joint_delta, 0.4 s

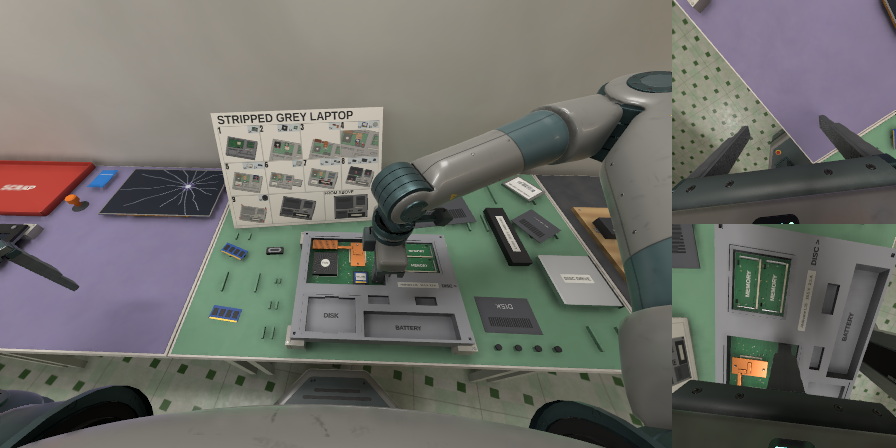R joints 95 27 -105 137 -96 78 20, 386 -84 52, 0 0 -100, -100 1 0, 0. L joints 29 127 -54 136 102 -55 76, 253 551 125, 0 0 -100, 87 -50 0, 128. Torso joints 622. Base. Camera 129 4 559, 62 2 -78, 3 -100 0

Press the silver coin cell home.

R488497479493475488500500 L499499507498505494499500 T497 B500500500
